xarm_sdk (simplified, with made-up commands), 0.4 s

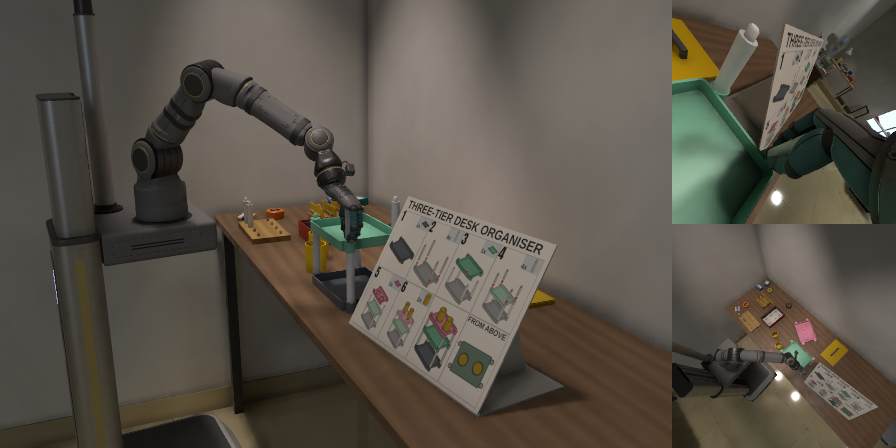R 368 -463 180, 0 0 -100, 10 -100 0, 9, tips 13 25 104, 18 48 105, 3 46 105. Base. Camera -263 -1693 580, 42 87 -26, 90 -44 -2
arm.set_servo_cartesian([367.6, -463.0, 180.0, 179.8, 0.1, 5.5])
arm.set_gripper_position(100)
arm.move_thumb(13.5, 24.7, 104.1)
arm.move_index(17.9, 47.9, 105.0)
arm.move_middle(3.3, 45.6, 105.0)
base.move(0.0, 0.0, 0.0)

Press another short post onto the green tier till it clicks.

arm.set_servo_cartesian([367.3, -461.9, 180.9, 180.3, 0.4, 5.4])
arm.set_gripper_position(0)
arm.move_thumb(13.6, 36.2, 101.0)
arm.move_index(17.1, 40.6, 102.2)
arm.move_middle(3.3, 42.1, 103.2)
